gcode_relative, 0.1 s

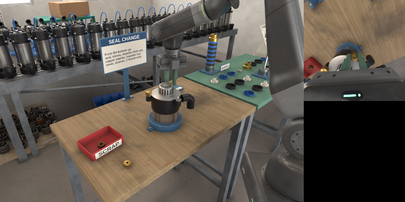R 446 -344 159, 0 0 -100, -91 -42 0, 22. Camera 400 492 534, 13 -86 -49, -99 -15 -1

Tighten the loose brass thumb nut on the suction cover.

G91 G1 X0.0 Y0.0 Z0.0 A0.0 B0.0 C-12.0 S0.0
